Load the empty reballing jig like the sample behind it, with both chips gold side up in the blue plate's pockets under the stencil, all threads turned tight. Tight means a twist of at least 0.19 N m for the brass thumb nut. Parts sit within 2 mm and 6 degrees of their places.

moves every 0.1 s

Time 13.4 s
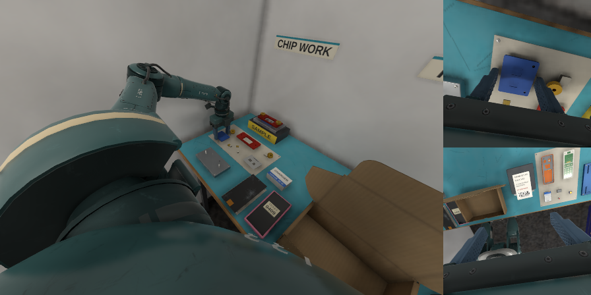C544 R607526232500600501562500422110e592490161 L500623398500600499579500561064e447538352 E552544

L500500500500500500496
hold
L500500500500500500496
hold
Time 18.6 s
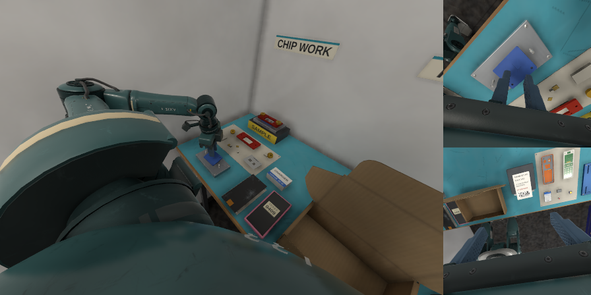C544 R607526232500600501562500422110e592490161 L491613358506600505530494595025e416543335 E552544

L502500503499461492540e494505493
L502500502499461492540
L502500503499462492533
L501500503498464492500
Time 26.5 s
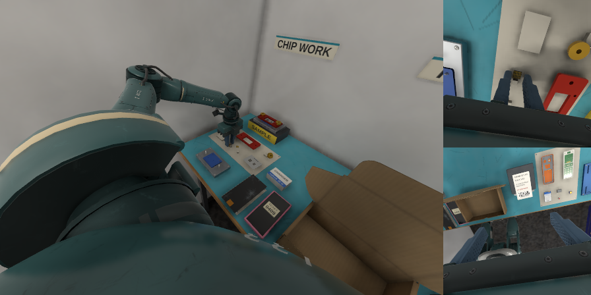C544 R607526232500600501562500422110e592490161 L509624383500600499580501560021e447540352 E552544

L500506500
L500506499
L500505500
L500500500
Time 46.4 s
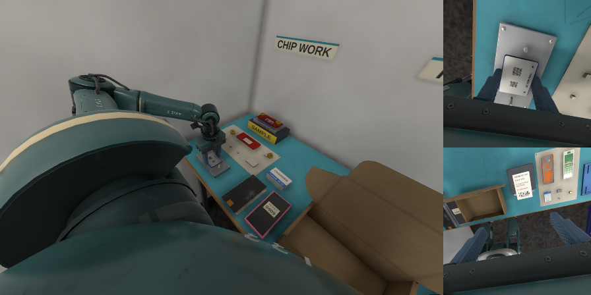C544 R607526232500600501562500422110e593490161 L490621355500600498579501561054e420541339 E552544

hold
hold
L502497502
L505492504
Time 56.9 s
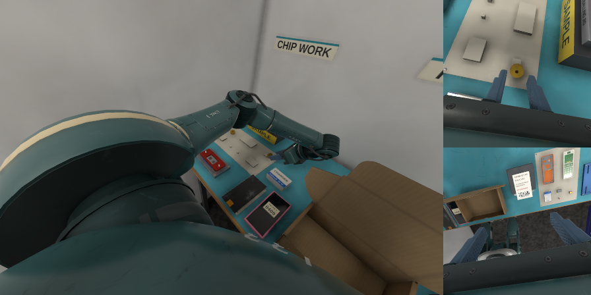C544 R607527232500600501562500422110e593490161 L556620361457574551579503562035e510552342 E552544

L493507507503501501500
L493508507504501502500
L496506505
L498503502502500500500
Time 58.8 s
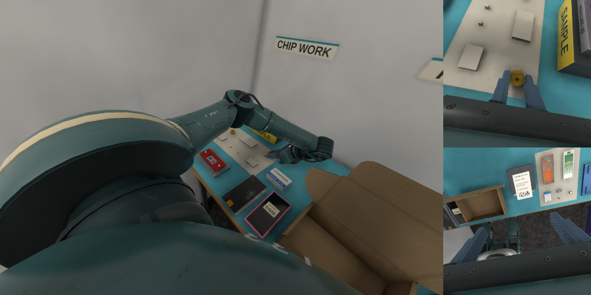C544 R607527232500600501562500422110e592490161 L553620364457571556579500561025e508551343 E552544

L478484493502483482500
L469489491502475477500
L464495488502471475500
L463498487502469475500
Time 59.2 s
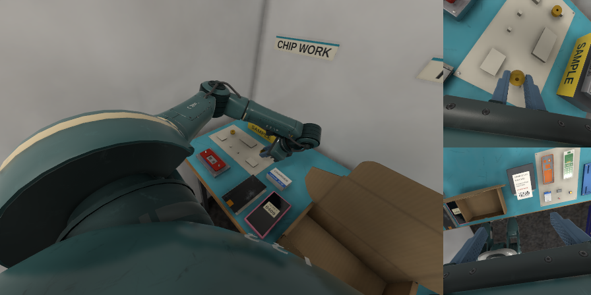C544 R607527232500600501562500422110e593490161 L541615359464582545552477583025e490549352 E552544

L462499487501468476500
L462500487499467477500
L462500487498466479500
L462499487497465481500
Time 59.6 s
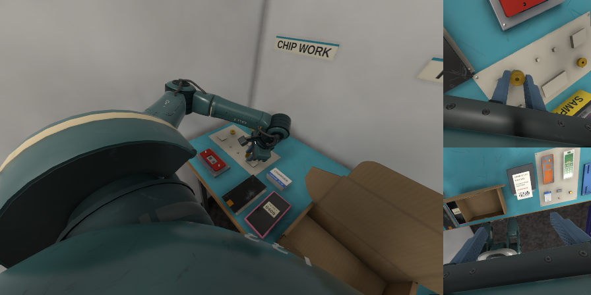C544 R607527232500600501562500422110e593490161 L525615353476593529497469595025e466549355 E552544

L462499487496465482500
L462500487494464484500
L462500487493464485500
L463500487492464487500
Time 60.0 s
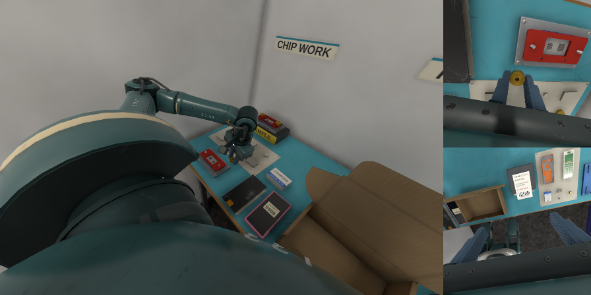C544 R607527232500600501562500422110e593490161 L509614347489599512442484580025e441546350 E552544

L464500487492466489500
L471500490493472492500
L480500493494480495500
L490500496496490498500
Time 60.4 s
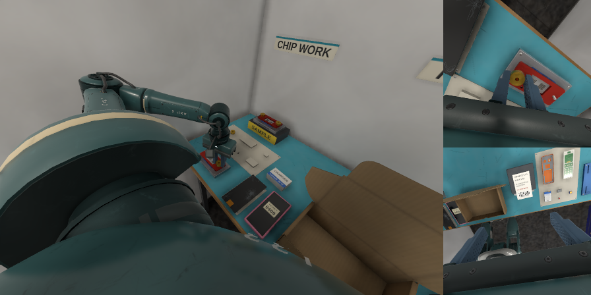C544 R607526232500600501562500422110e593490161 L496614343499600498413500549025e423541341 E552544

hold
hold
hold
L500500502
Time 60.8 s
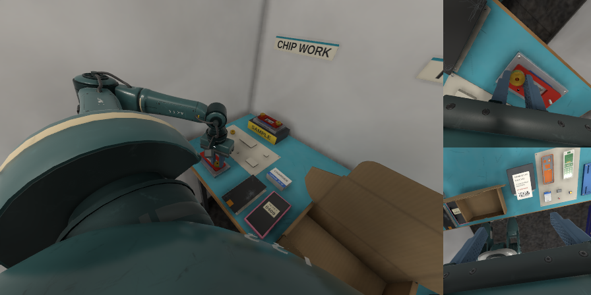C544 R607527232500600501562500422110e593490161 L495614342499600497412501547025e422540340 E552544

L501501503
L503502504
L503503504500500501500
L503503504
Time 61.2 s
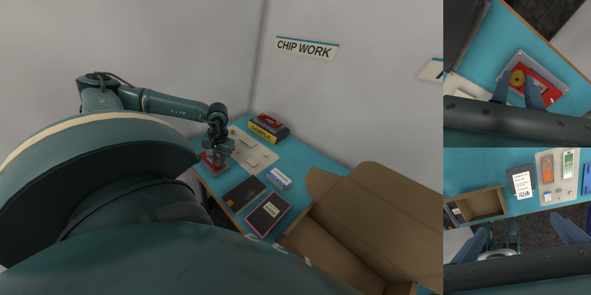C544 R607527232500600501562500422110e593490161 L496615344499600497412500547025e424541341 E552544

L503502504
L502502503
L500503501
L499504500
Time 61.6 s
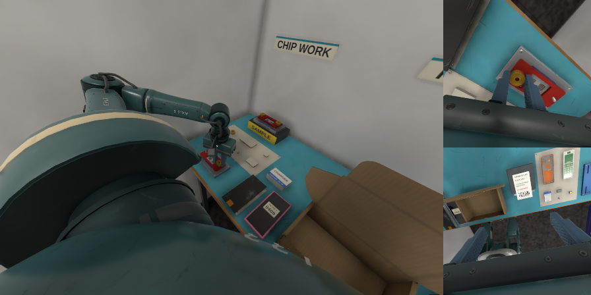C544 R607527232500600501562500422110e593490161 L497616345498600497412500547025e425542342 E552544

L500504500
L500505500
L500506499
L500500500
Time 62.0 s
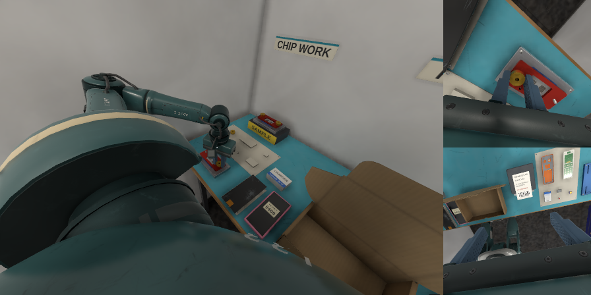C544 R607527232500600501562500422110e593490161 L497618345499600497412500547025e425542342 E552544

hold
hold
hold
hold
hold
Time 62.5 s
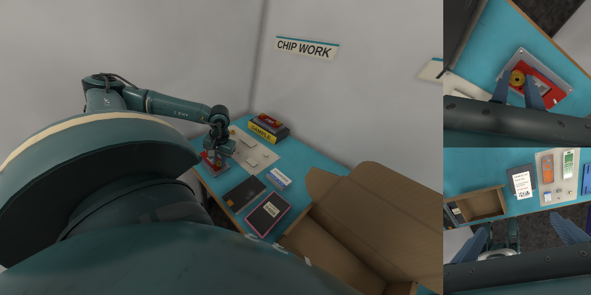C544 R607527232500600501562500422110e593490161 L497617345499600497412500547025e425542342 E552544

L500500500499522500500
L500500500499544500500
L500500500499552500500
L500500500499553500500
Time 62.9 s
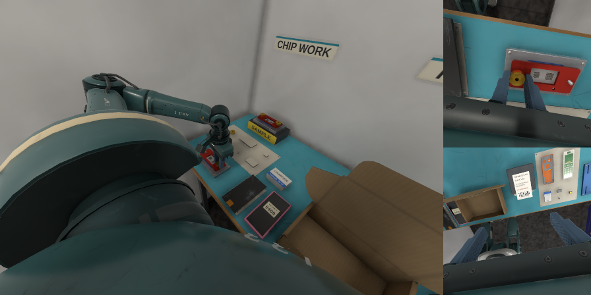C544 R607527232500600501562500422110e593490161 L497618345498600497454502589025e425542342 E552544

L500500500498553499500
L500500500498553499500
L500500500498553499500
L500500500499553499500
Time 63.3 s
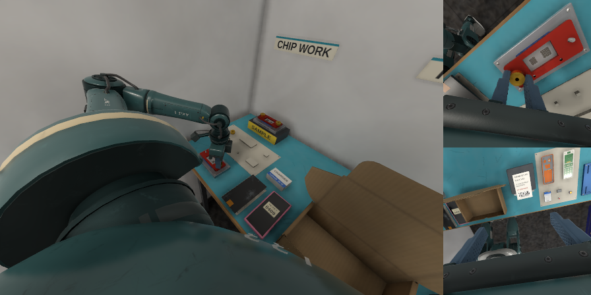C544 R607527232500600501562500422110e593490161 L497618345498600496531504595025e425542342 E552544

L500500500499553499500
L500500500499554500500
L500500500499553500500
L500500500499553500500
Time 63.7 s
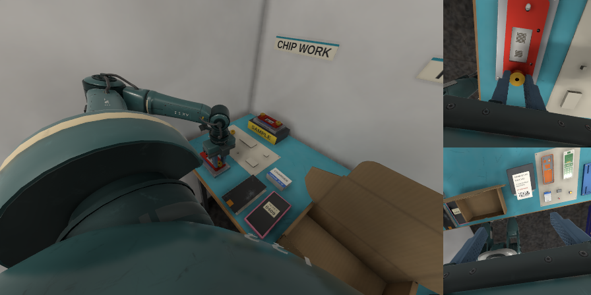C544 R607527232500600501562500422110e593490161 L497618345498600497589503545025e425542342 E552544

L500500500498553500500
L500500500498553500500
L500500500499554499500
L500500500499554499500
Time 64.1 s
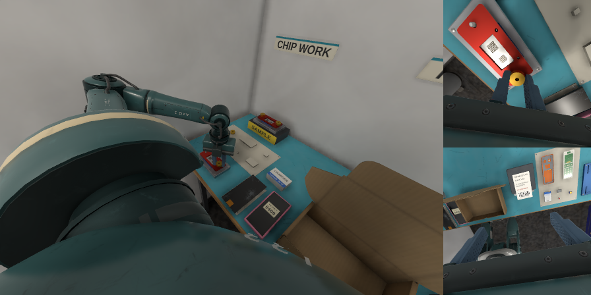C544 R607527232500600501562500422110e593490161 L497618345498600496597501477025e425542342 E552544

L500500500499553499500
L500500500499553499500
L500500500499553499500
L500500500499550499500
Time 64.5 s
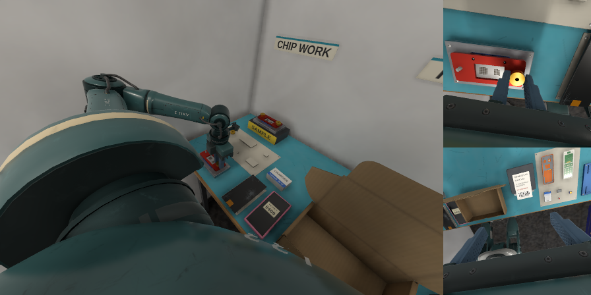C544 R607527232500600501562500422110e593490161 L497618345498600496552498415025e425542342 E552544

L500500500499532499500
hold
hold
hold
L500500500500499500510
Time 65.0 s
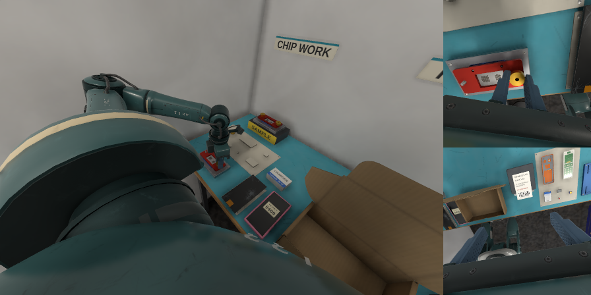C544 R607527232500600501562500422110e593490161 L497618345499600496526497404025e425542342 E552544

L500500500500495500508
L500500500500477500500
L500500500500458501500
L500500500501448501500
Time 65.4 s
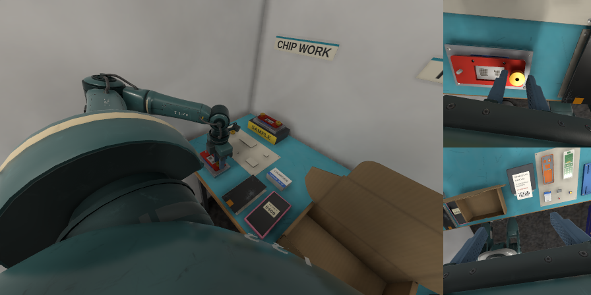C544 R607527232500600501562500422110e593490161 L497618345499600496548497412033e425542342 E552544

L500500500501445501500
L500500499501445500500
L500500500501445500500
L500500500501445500500
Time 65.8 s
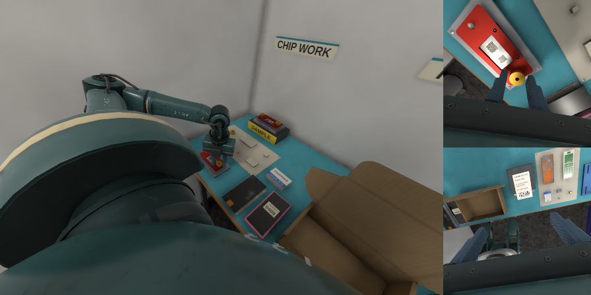C544 R607527232500600501562500422110e593490161 L497618345498600497599501484033e425542342 E552544

L500500500501444501500
L500500500501445501500
L500500500501445500500
L500500500501445500500
